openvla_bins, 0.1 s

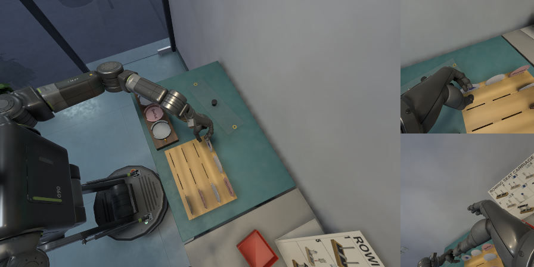R 40 266 337, 4 -86 50, 100 4 -2, 96, tips 15 -12 123, 21 106 124, 4 106 125, -13 107 122, -28 104 102. L 13 21 761, 1 75 66, -89 31 -34, 14, tips 15 -33 124, 24 -61 125, 6 -62 125, -10 -40 66, -22 -39 59. Base. Camera 840, -1 -38 -92

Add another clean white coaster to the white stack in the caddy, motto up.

128 128 128 128 128 128 255 128 128 128 128 128 128 128 128 128 128 128 128 128 128 128 139 140 124 128 135 127 37 128 128 128 128 128 128 128 128 128 128 128 128 128 128 128 128 128 128
